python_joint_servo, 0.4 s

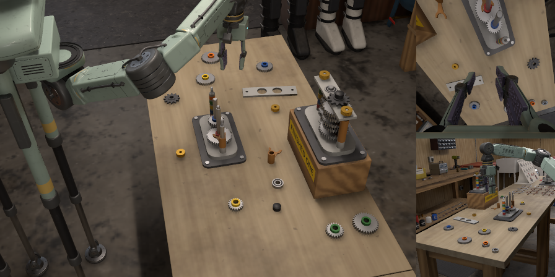R joints 50 114 -77 93 116 -101 -17, 718 14 194, -1 0 -100, -91 42 1, 42. Torso joints 607. Base. Camera 438 -1233 1054, 11 73 -68, 98 -19 -4
arm.servo_j([0.869, 1.994, -1.351, 1.622, 2.019, -1.757, -0.292])
arm.gripper.move(0.042)
torso.move(0.607)
base.move(0.000, 0.000, 0.000)

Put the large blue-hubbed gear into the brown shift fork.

arm.servo_j([0.567, 1.981, -1.480, 1.361, 1.957, -1.737, -0.252])
